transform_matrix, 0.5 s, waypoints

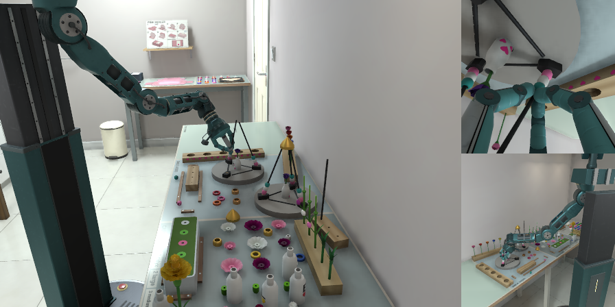R 356 493 90, 24 39 -89, -73 67 10, 4, tips 0 -14 152, 3 2 148, -12 7 153. Base. Camera 951 -782 620, -39 85 -36, 91 41 -3
matrix: -0.637 -0.732 0.241 0.356 -0.627 0.674 0.390 0.493 -0.448 0.097 -0.889 0.090; gripper: 0.004; thumb: 0.000 -0.014 0.152; index: 0.003 0.002 0.148; middle: -0.012 0.007 0.153
base: 0.000 0.000 0.000

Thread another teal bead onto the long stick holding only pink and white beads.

matrix: -0.639 -0.732 0.235 0.355 -0.630 0.674 0.386 0.494 -0.441 0.098 -0.892 0.086; gripper: 0.032; thumb: 0.000 -0.021 0.152; index: 0.027 0.016 0.154; middle: -0.018 0.010 0.152
